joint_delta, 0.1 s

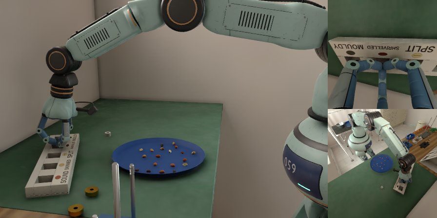R joints 22 66 45 4 52 -84, 659 -281 32, 17 -7 -98, 50 86 3, 3, tips 0 -9 133, 9 5 133, -8 5 133. Torso joints 281. Base. Camera 523 631 363, -19 -95 -25, -98 20 0

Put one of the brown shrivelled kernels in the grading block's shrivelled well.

R500498501500501500503t500498500i502502500m498502500 B500500500
